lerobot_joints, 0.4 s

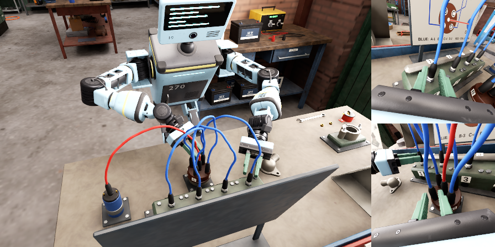R joints 134 44 -104 105 -134 34 60, 673 -122 108, 76 45 -47, 51 -86 -1, 23. L joints 126 16 -102 59 -109 10 29, 811 13 119, 76 -58 -29, -61 -80 0, 26. Torso joints 321. Camera 1239 -351 717, -76 24 -61, 30 96 0
{"right_j1.pos": 133.6, "right_j2.pos": 44.1, "right_j3.pos": -103.9, "right_j4.pos": 105.0, "right_j5.pos": -134.2, "right_j6.pos": 33.7, "right_j7.pos": 60.0, "right_grip.pos": 21, "left_j1.pos": 126.2, "left_j2.pos": 16.0, "left_j3.pos": -102.4, "left_j4.pos": 59.0, "left_j5.pos": -108.9, "left_j6.pos": 9.8, "left_j7.pos": 28.6, "left_grip.pos": 23, "t1.pos": 320.7}

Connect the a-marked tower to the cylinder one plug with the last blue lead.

{"right_j1.pos": 136.5, "right_j2.pos": 52.9, "right_j3.pos": -102.7, "right_j4.pos": 116.0, "right_j5.pos": -131.9, "right_j6.pos": 37.6, "right_j7.pos": 58.7, "right_grip.pos": 21, "left_j1.pos": 124.0, "left_j2.pos": 27.8, "left_j3.pos": -92.4, "left_j4.pos": 77.3, "left_j5.pos": -126.1, "left_j6.pos": 19.3, "left_j7.pos": 39.4, "left_grip.pos": 23, "t1.pos": 322.2}
